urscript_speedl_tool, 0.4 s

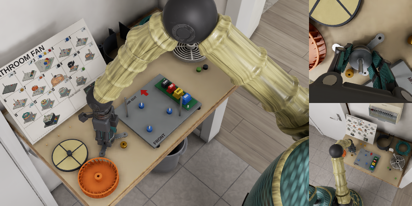R -177 1118 682, -1 100 0, 23 0 97, 53. Base. Camera 2008, 0 80 60, 100 0 0

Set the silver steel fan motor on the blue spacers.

speedl(in_tool([-0.007, 0.008, -0.059, 0.00, 0.00, 0.00]), a=5)
rq_move(157)
set_base([0.000, 0.000, 0.000])
